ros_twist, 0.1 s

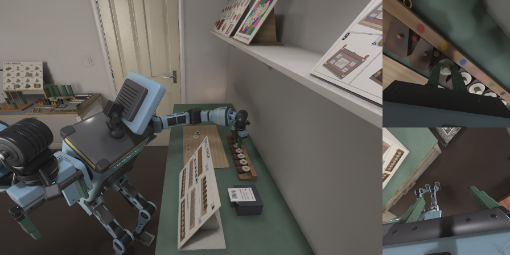R 376 -381 385, 0 0 -100, 0 -100 0, 110. L 577 572 54, -1 0 -100, 81 -58 -1, 26. Base. Camera 794 -488 793, -41 76 -51, 88 47 0

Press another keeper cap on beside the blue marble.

right_twist: {linear: {x: 0.000, y: 0.000, z: 0.000}, angular: {x: 0.00, y: 0.00, z: 0.00}}
right_gripper: {position: 0.110}
left_twist: {linear: {x: 0.000, y: 0.000, z: 0.000}, angular: {x: 0.00, y: 0.00, z: 0.00}}
left_gripper: {position: 0.028}
cmd_vel: {linear: {x: 0.000, y: 0.000}, angular: {z: 0.00}}
